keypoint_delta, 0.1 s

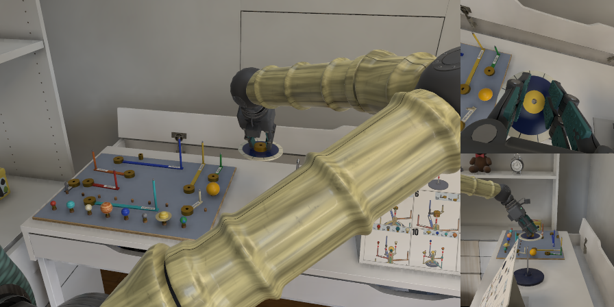R 82 457 973, 17 79 59, 96 1 -28, 33. Camera 669, 0 46 89, 100 0 0

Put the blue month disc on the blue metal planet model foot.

R516494495511501498493500503
